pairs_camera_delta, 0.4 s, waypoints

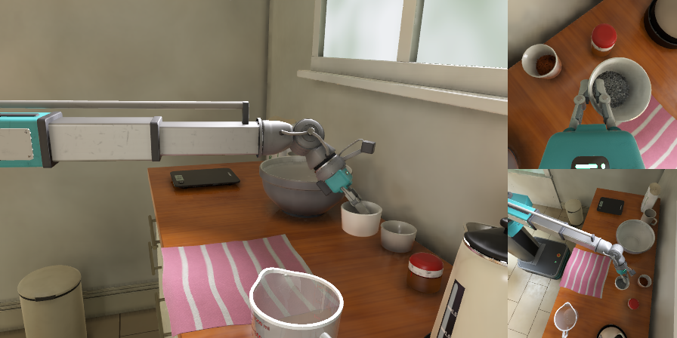R 230 86 856, 61 78 -9, -36 18 -92, 7. Camera 446, 2 -96 -28

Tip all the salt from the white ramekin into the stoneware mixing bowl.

position x=+1 y=-44 z=-12 rotation rx=+0.5 ry=-0.3 rz=+1.0 grip=-7
